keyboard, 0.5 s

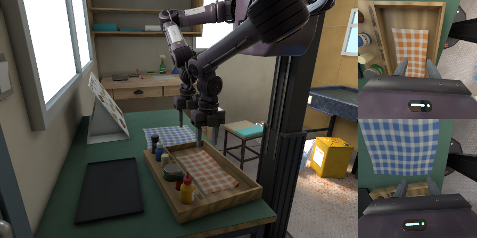R 38 358 921, 0 100 0, 95 0 31, 50. L 101 359 734, 0 100 0, 95 0 32, 50. Base. Camera 460, 0 35 94, 100 0 0

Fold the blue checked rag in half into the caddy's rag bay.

R> a59 w104 e3 L> a70 w100 e4
